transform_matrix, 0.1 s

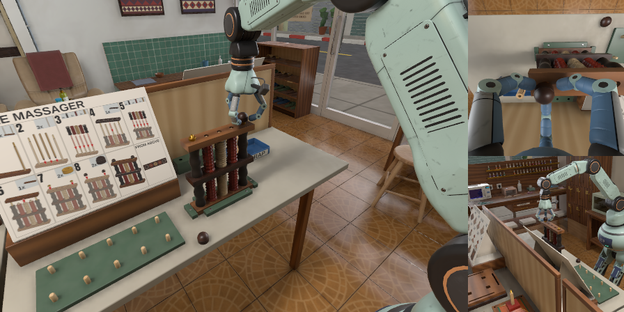R 548 -83 1076, 1 1 -100, 52 86 1, 36, tips 0 -26 133, 23 13 133, -23 13 133. Base. Camera 31 322 1360, 69 -50 -53, -59 -80 -2
matrix: -0.856 0.517 0.012 0.548 0.518 0.856 0.006 -0.083 -0.007 0.011 -1.000 1.076; gripper: 0.036; thumb: 0.000 -0.026 0.133; index: 0.023 0.013 0.133; middle: -0.023 0.013 0.133
base: 0.000 0.000 0.000

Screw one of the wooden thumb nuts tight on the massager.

matrix: -0.999 0.054 0.004 0.547 0.054 0.999 0.003 -0.083 -0.003 0.004 -1.000 1.076; index: 0.023 0.014 0.133; middle: -0.022 0.013 0.133
